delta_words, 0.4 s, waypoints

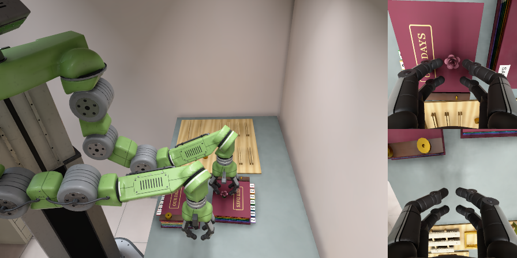R -38 794 540, 0 100 0, 99 0 -14, 12, tips 18 -14 146, 18 14 147, -18 14 146, -18 -14 146. L 64 834 757, -1 100 -1, -99 -1 15, 33, tips 18 24 147, 18 -25 147, -18 -22 146, -18 23 146. Base. Camera 904, -4 57 82, 100 7 0

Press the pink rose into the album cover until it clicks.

R right 0 open 1i500501499m500500500r500500500 L up 4 near 1 tipaway 0 close 1t500499500i500501500m500499500r500501500 B500500500
